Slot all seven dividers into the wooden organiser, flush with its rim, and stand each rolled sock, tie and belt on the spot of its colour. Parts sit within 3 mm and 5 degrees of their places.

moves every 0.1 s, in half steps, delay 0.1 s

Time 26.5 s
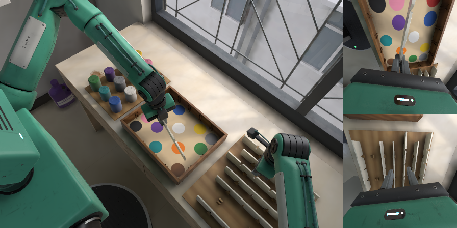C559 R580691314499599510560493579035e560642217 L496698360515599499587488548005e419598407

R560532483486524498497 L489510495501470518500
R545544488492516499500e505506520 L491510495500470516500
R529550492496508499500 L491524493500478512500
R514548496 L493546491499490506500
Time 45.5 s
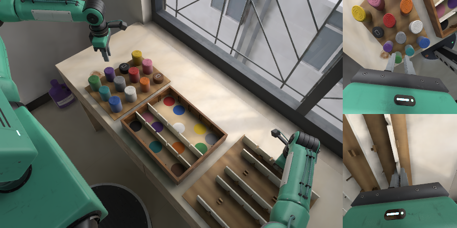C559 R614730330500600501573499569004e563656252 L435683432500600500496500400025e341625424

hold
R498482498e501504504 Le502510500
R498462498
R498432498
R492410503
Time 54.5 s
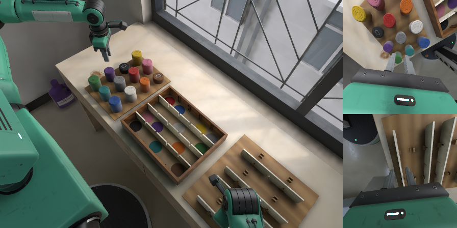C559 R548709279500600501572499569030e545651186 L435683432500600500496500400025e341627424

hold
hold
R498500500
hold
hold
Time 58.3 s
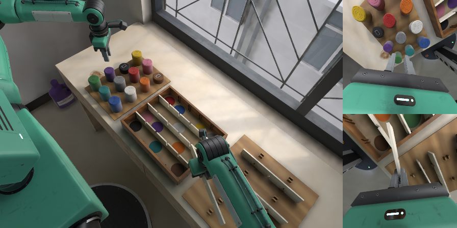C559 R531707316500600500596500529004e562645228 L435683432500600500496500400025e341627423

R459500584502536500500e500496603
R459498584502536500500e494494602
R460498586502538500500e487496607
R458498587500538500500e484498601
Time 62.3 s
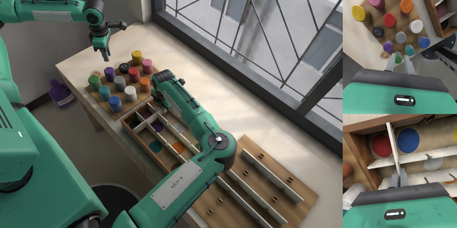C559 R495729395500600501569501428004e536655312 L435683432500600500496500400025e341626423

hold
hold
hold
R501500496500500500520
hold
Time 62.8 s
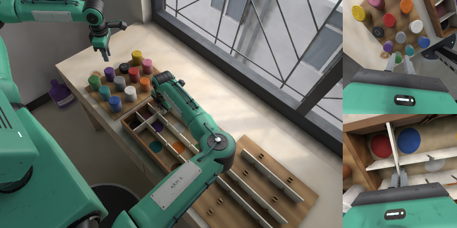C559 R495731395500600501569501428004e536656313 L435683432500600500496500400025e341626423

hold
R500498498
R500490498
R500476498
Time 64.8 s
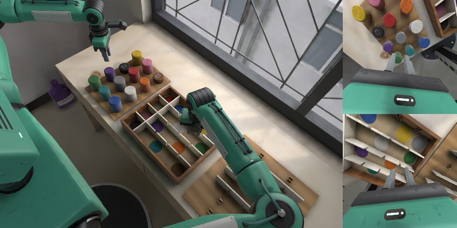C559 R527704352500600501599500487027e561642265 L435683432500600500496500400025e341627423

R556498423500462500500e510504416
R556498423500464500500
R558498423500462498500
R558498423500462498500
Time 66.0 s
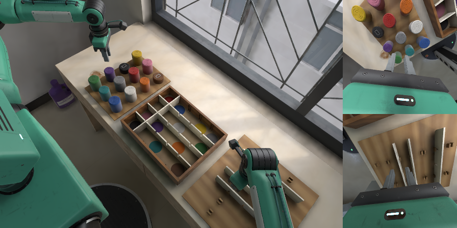C559 R564704303500600501577499564030e558647210 L435683432500600500496500400025e341627423

R515522478
R507518489500498498500
R500510498
R498504500
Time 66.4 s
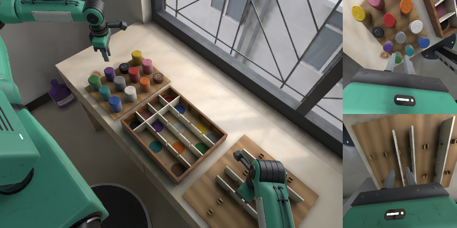C559 R568708298500600501572499569030e556649205 L435683432500600500496500400025e341627423

hold
hold
R498498498
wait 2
R496498501
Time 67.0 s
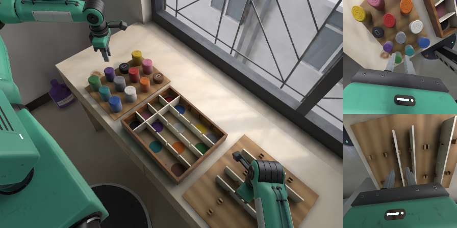C559 R568709298500600501572499569030e556649205 L435683432500600500496500400025e341627423

hold
hold
hold
R498508498
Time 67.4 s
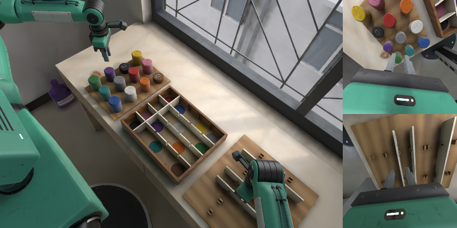C559 R567709298500600501572499569030e556649205 L435683432500600500496500400025e341627423

R498520498
R498538500
R498552500498500502500
R498556498e506512511
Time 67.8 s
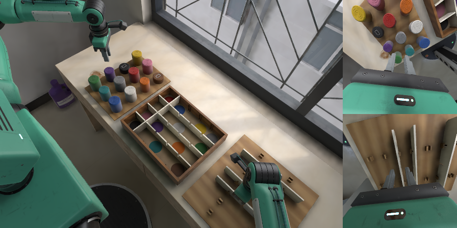C559 R567715299500600501572499569030e556651206 L435683432500600500496500400025e341627423

R500550498e503510510
R500544498e503508508
R498540498
R498526500
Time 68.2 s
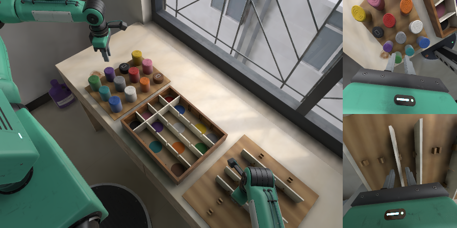C559 R567727298499600500572500569030e557653207 L435683432500600500496500400025e341627424

R498516498
R498506498
hold
hold
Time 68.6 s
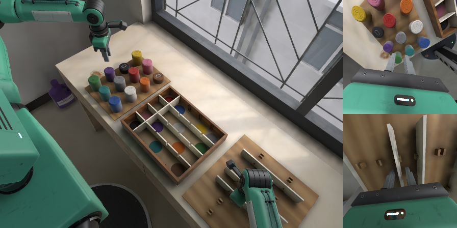C559 R567730299499600500572500569030e557654208 L435683432500600500496500400025e341626424

R500498498500500498469
hold
hold
hold
hold
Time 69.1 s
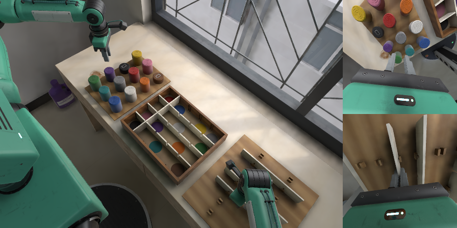C559 R567730298500600500572500569004e557654208 L435683432500600500496500400025e341626424

hold
R498484500
R498466500
R500440500
R496418503
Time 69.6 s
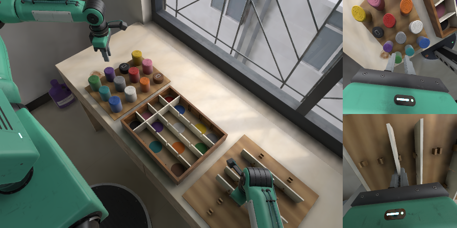C559 R567725299500600500572500569004e557654207 L435683432500600500496500400025e341626424

R484412518500506500500
R469426539500514500500e512472539
R457454556500524500500
R451478566500534500500
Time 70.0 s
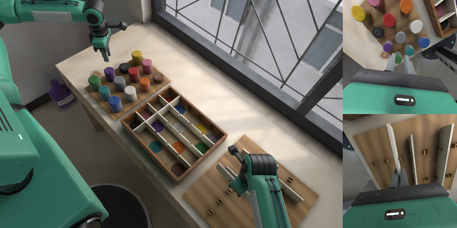C559 R563709305500600501577499563004e558649210 L435683431500600500496500400025e341627423

R449494568500538502500
R450500564500536502500
R450498564500536500500
R450498564500536500500
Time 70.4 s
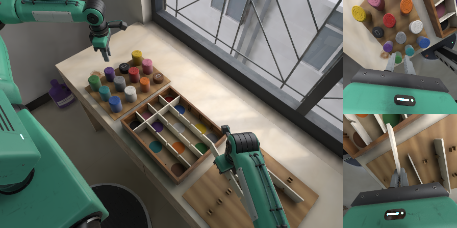C559 R552707319499600500592500540004e562647225 L435683432500600500496500400025e341627423

R450498564502536500500e507494576
R454498561502538500500e503492576
R454498559500538500500e500492575
R453500557500536500500e496494575
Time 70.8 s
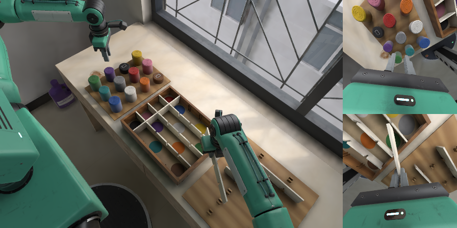C559 R542707334500600500599500512004e563645241 L435683432500600500496500400025e341626424

R454498559502536500500
R454498561502536500500
R454498559500536500500
R454498559500536500500
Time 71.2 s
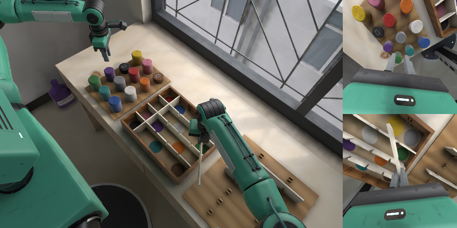C559 R532707347500600501599500485004e562645257 L435683432500600500496500400025e341627423

R454498561500538500500
R454498561500536500500e478492574
R452498561502536500500
R452498561502536500500
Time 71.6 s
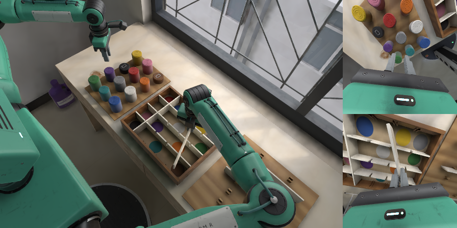C559 R522708361500600500591500458004e559644273 L435683432500600500496500400025e341627423

R452498561500536500500
R454498561500536500500
R457500556502530500500
R462506548502524500500e469502553
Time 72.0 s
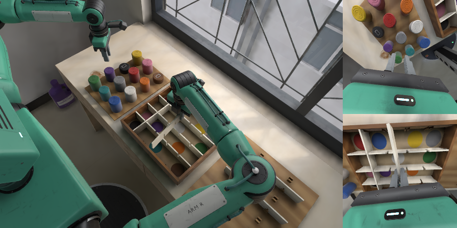C559 R512708375500600500576500435004e552644289 L435683432500600500496500400025e341627423

R474518532502516500500
R484526518500508500500
R493524507
R498516500
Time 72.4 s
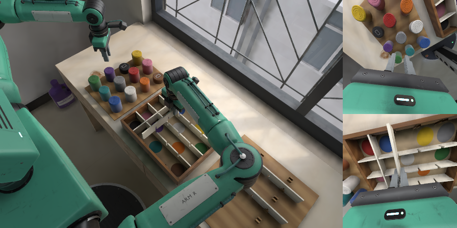C559 R507712382500600500569500428004e547646298 L435683432500600500496500400025e341627423

R498506498502500500500
hold
hold
hold
R501498496
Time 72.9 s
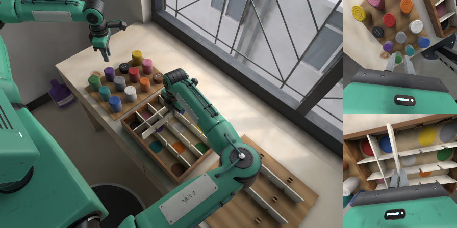C559 R507714383500600501569500428004e547647299 L435683432500600500496500400025e341627423

R501500496
R499508496
R500518498
R500524498
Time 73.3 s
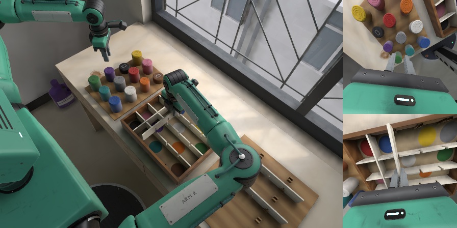C559 R507715382500600501569500428004e547648299 L435683432500600500496500400025e341627423

R502526498
R502526498
R499530496
R497538496e497518505
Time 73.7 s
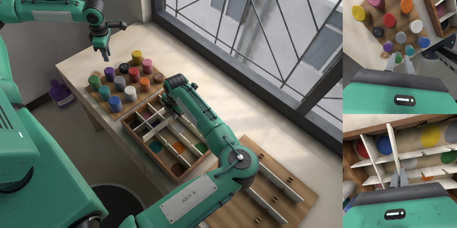C559 R507722383500600501569500428004e547651299 L435683432500600500496500400025e341627423

R500542498e495520507
R500534498e497520505
R499524496e497516505
hold
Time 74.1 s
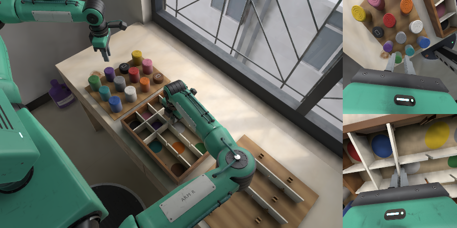C559 R507730382500600500569500428004e546655300 L435684432500600500496500400025e341627423

hold
hold
hold
R500502498500500500520
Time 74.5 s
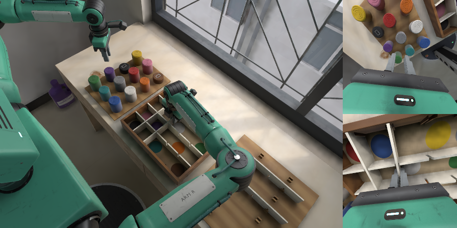C559 R507730382500600500569500428004e546656300 L435683432500600500496500400025e341627423

hold
hold
hold
R499494496
R499482496
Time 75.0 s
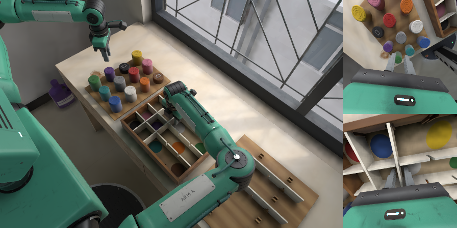C559 R507731383500600500569500428024e546656300 L435683432500600500496500400025e341627423

R500466498
R500438498
R503414495
R512404486500498500500e510452482
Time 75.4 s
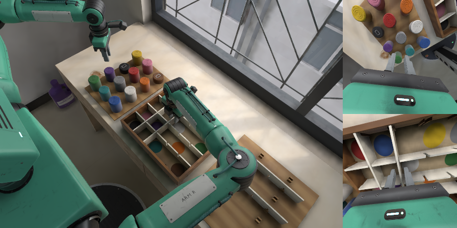C559 R507724382500600500569500428024e546652299 L435683432500600500496500400025e341627423

R524408472500494500500e516448469
R540434456500482500500e527466450
R552466442500468500500e532488441
R560488437500464500500e535500432
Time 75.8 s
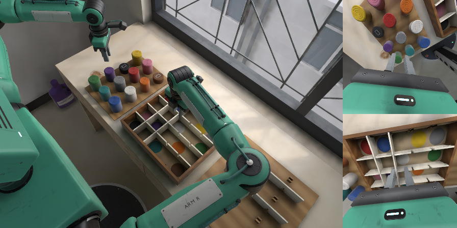C559 R512705377500600501574500432024e550643292 L434683432500600500496500400025e341627423

R558496437500462500503e531502433
R556500438500462500500e527502434
R556500440500462500500
R554498440498464500500
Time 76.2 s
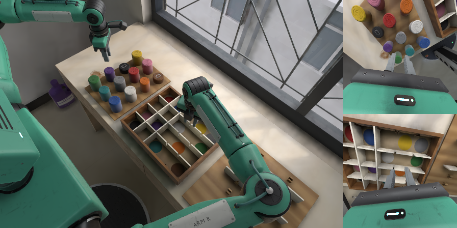C559 R525704364500600501590500456027e557642276 L435683432500600500496500400025e341627423

R552498440498464500500
R554500442500462500500
R554500442500462500500
R554498442500464500500e509502438
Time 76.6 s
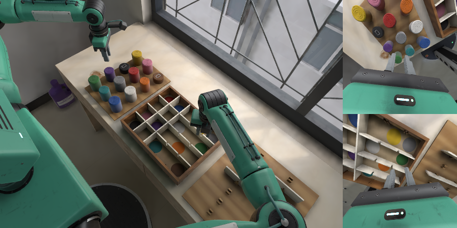C559 R536704351500600501599500483027e562644261 L435683432500600500496500400025e341627423

R552498442500464498500e507496436
R553498444500462498500
R553498444500462500500
R552500442500464500500
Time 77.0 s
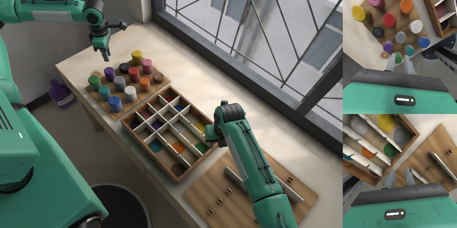C559 R548704339500600501599500511027e563644246 L435683432500600500496500400025e341627423

R554500440500464500500
R554498440500462500500
R554496442500462498500e494498446
R556498440500464498500
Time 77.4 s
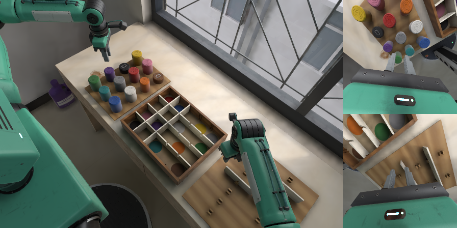C559 R560704326500600501592500538027e563646232 L435683432500600500496500400025e341627423

R554498442500464500503
R551500446500468500500
R544502453500474500500
R531510463500480498500
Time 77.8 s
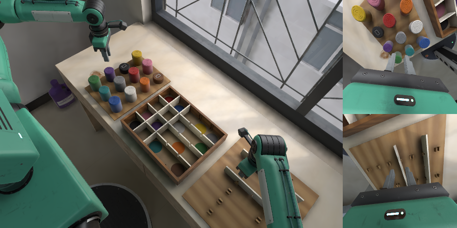C559 R572704314500600501579499561030e561647220 L435683432500600500496500400025e341627423

R521520475500488498500
R510520486
R503516494
R500508498500500500500
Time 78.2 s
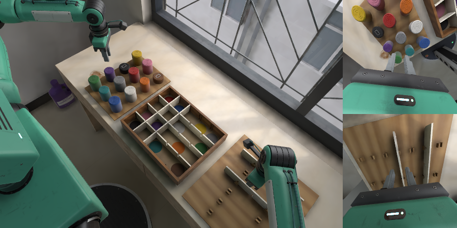C559 R577708308500600501572499569030e560649216 L435683432500600500496500400025e341627424

hold
hold
R498506498
R498520498
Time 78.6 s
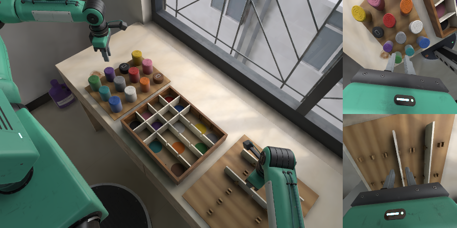C559 R577709308500600501572499569030e560649216 L435683432500600500496500400025e341627424

R500540498
R501552496e503514508
R499554496e505512507
R497550496e503512510
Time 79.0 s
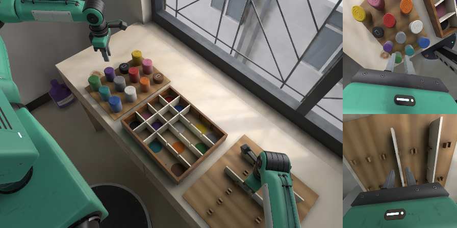C559 R578719308500600501572500569030e560652216 L435683432500600500496500400025e341626424

R500546498
R500538500
R498528498
R498516498
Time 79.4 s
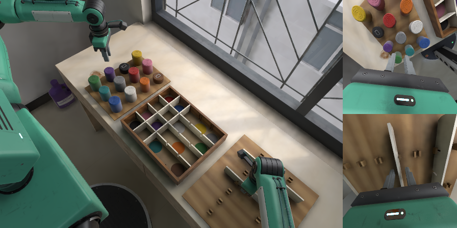C559 R578728308500600501572499569030e560655217 L435683432500600500496500400025e341627423

R500506498
hold
hold
R498498500500500500469
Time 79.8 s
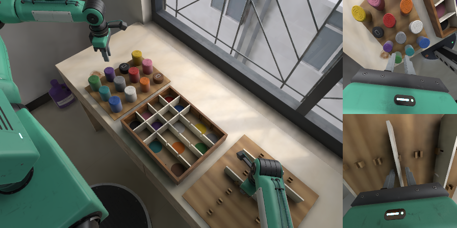C559 R578730307500600501572499569030e560655217 L435683432500600500496500400025e341627423

hold
hold
hold
hold
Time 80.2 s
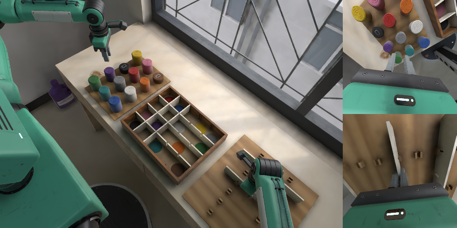C559 R578730308500600501572499569004e560655217 L435683432500600500496500400025e341627423

hold
R498484498
R498466498
R500440498
R496418503500502500500
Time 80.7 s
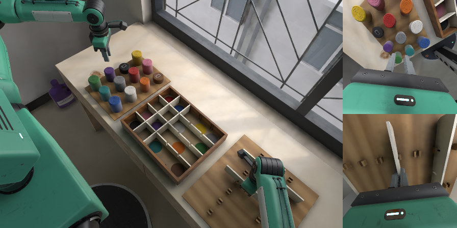C559 R578725307500600501572499569004e560655217 L435683432500600500496500400025e341627423

R484414514500506500500e504470514 Le504498501
R470424528498514500500e506468527
R459452540498524500500
R454478549500532500500
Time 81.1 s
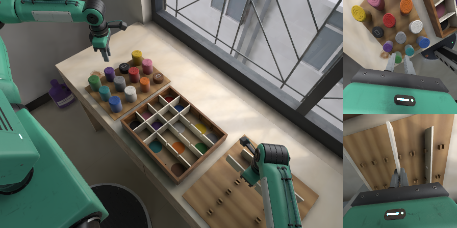C559 R573709312500600501578499563004e560649218 L435683432500600500496500400025e341627423

R452492549500536500500
R450496547500536500500
R452498545500536500500
R454500545502536500500
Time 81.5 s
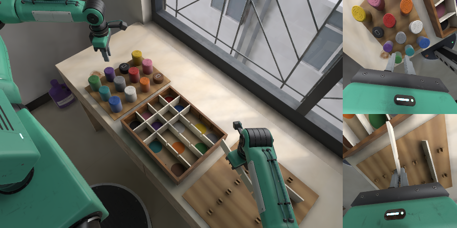C559 R563707323500600500592500540004e562647228 L435683432500600500496500400025e341627423

R454500545502536500500e503492552
R454498545500536500500
R455496543500536500500
R455498543500536502500
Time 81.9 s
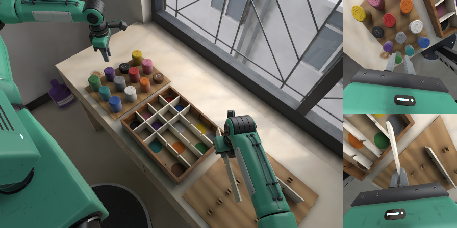C559 R554707333500600500599499514004e563646239 L435683432500600500496500400025e341627423

R455498543500536502500
R457498542500536500500
R455498543500536500500
R455498543500536500500e494494555
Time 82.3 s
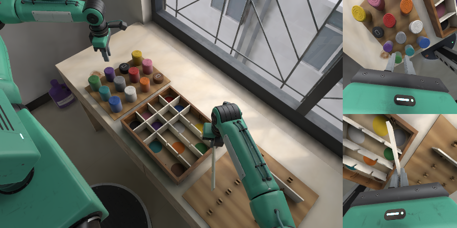C559 R544707343500600500599500486004e563646250 L435683432500600500496500400025e341627423

R455498543502536500500e492494556
R455498543502536500500e490496556
R454500543500536500500e488498556
R454498545500536500500
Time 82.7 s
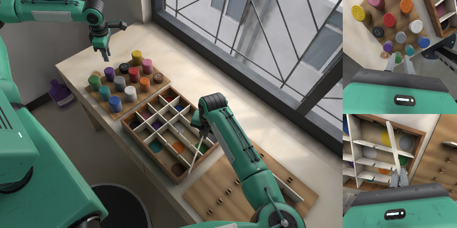C559 R535707353500600500592500460004e561645262 L435683432500600500496500400025e341626423

R452498547500536500500
R452498547502536502500
R457502542502532502500
R463506536500528500500
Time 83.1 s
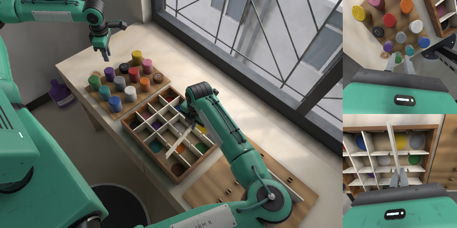C559 R524708364500600501577501437004e558645275 L435683432500600500496500400025e341627423

R471516526500518500500
R482526515502508500500e489508526
R491524505502504500500e494510515
R498514498e497512508
